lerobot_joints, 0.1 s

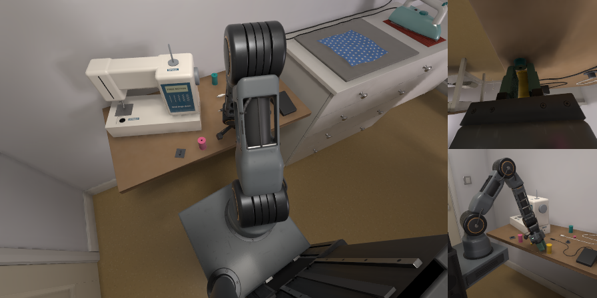R joints 22 32 130 -80 24 139, 379 -208 25, 4 -45 -89, 100 9 0, 20. Torso joints 454. Base. Camera -2 132 705, 44 -26 -86, -51 -86 0
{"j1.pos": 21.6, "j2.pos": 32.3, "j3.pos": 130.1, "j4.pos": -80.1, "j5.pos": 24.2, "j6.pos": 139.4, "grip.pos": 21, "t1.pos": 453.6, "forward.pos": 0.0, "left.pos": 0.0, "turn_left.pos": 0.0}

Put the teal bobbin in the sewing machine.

{"j1.pos": 21.5, "j2.pos": 32.2, "j3.pos": 130.2, "j4.pos": -80.0, "j5.pos": 24.2, "j6.pos": 139.3, "grip.pos": 15, "t1.pos": 453.5, "forward.pos": 0.0, "left.pos": 0.0, "turn_left.pos": 0.0}
